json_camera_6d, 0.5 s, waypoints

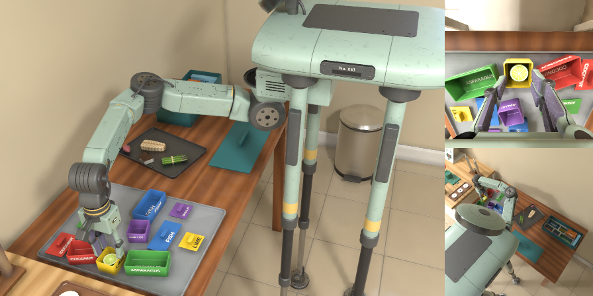R -294 263 1178, 5 80 60, -93 -18 32, 47. Base. Camera 961, -5 -80 -60
{"arm": {"position": [-0.294, 0.263, 1.178], "rotation": [-0.362, 0.576, -0.733, -0.931, -0.184, 0.315], "gripper": 0.047}, "base": [0.000, 0.000, 0.000]}

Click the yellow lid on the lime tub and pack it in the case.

{"arm": {"position": [-0.146, 0.216, 1.198], "rotation": [-0.362, 0.575, -0.734, -0.931, -0.184, 0.315], "gripper": 0.027}, "base": [0.000, 0.000, 0.000]}
